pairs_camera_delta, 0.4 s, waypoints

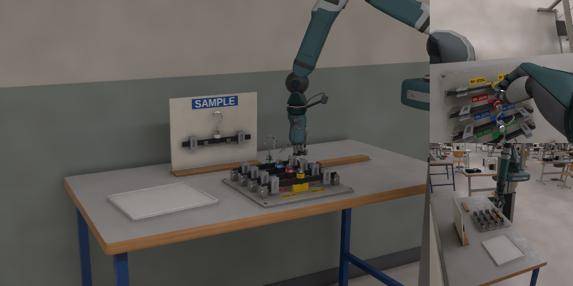R 298 26 1778, 26 65 71, -32 76 -57, 0, tips 15 46 122, 21 54 124, 4 50 124. Base. Camera 593, -1 -97 -23

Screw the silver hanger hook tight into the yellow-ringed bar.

position x=+2 y=+2 z=-6 rotation rx=+0.8 ry=+50.3 rz=+11.7 thumb thumb_x=+2 thumb_y=+15 thumb_z=-7 index index_x=-1 index_y=-11 index_z=-5 middle middle_x=+0 middle_y=-5 middle_z=-2 | base forward=+0 left=+0 turn_left=+0.0
